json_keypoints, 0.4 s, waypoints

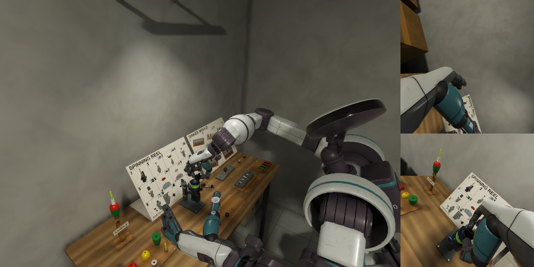R 687 189 193, 3 0 -100, 95 30 3, 13, tips 24 34 133, 26 80 135, 9 56 79. L 450 531 409, 69 -72 12, -72 -65 24, 119, tips 21 14 152, 30 -130 154, 6 -130 154. Base. Camera 170 866 817, 54 -73 -41, -81 -58 -3
{"right": {"points": [684.0, 190.0, 312.5, 671.4, 184.4, 192.1, 703.4, 194.4, 193.0], "thumb": [24.3, 34.1, 133.2], "index": [26.3, 80.4, 135.0], "middle": [8.8, 55.6, 79.0]}, "left": {"points": [368.2, 616.9, 394.1, 400.3, 485.7, 425.3, 500.7, 575.9, 392.4], "thumb": [21.5, 13.6, 151.9], "index": [29.9, -129.7, 153.6], "middle": [5.8, -130.2, 154.5]}, "base": [0.0, 0.0, 0.000]}

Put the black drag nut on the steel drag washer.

{"right": {"points": [702.4, 189.9, 302.5, 696.7, 187.6, 182.2, 715.8, 193.5, 182.8], "thumb": [24.5, 38.1, 130.9], "index": [27.2, 74.6, 132.9], "middle": [8.8, 55.7, 79.0]}, "left": {"points": [367.4, 617.0, 394.2, 399.0, 485.6, 425.2, 499.9, 575.9, 393.8], "thumb": [21.3, 13.5, 151.9], "index": [29.9, -129.5, 153.6], "middle": [5.8, -130.1, 154.5]}, "base": [0.5, 0.4, 0.001]}
